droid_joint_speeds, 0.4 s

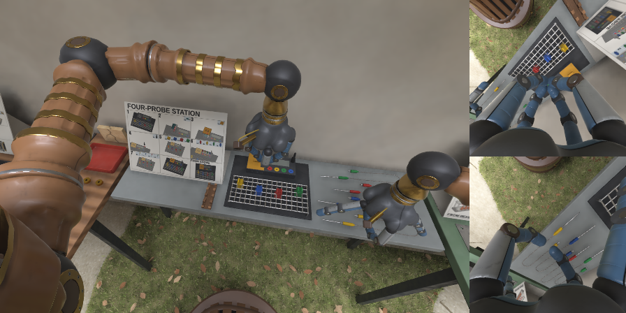R joints 82 85 -104 139 77 -85 61, 437 -349 129, 0 0 -100, 100 -5 0, 16, tips 0 -18 163, 146 0 158, 0 18 163, -146 0 158. L joints 26 95 -90 118 90 -89 2, 550 -11 247, 7 2 -100, 0 100 2, 6, tips 0 13 178, 12 2 178, 2 -12 177, -11 0 178. Torso joints 390. Base. Camera 112 10 770, 63 11 -77, 17 -99 0

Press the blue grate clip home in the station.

[0.00, 0.00, 0.00, 0.00, 0.00, 0.00, 0.00, 0.92, 0.000, 0.000, 0.000, 0.000, 0.000, 0.000, 0.000, 0.000, 0.000, 0.000, 0.000, 0.000, -0.01, -0.05, -0.05, 0.00, -0.05, 0.02, 0.00, 0.98, 0.000, 0.007, 0.001, 0.007, 0.001, 0.003, 0.001, -0.008, 0.002, -0.006, 0.001, 0.002, 0.000, 0.000, 0.000, 0.000]
